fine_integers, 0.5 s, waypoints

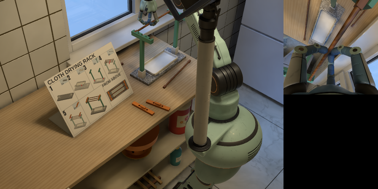R 588 -207 279, -2 -1 -100, 100 3 -2, 6, tips 0 -17 133, 7 4 132, -7 5 132. Base. Camera -539 1035 1289, 51 -54 -67, -72 -69 0
58779,-20654,27912,-21894,-22495,342,623,0,-1713,13256,682,417,13237,-675,469,13238,0,0,0

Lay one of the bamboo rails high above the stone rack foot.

58827,-21010,27795,-22022,-22584,364,0,0,-1154,12944,75,30,12755,-80,48,12756,6,-5,1
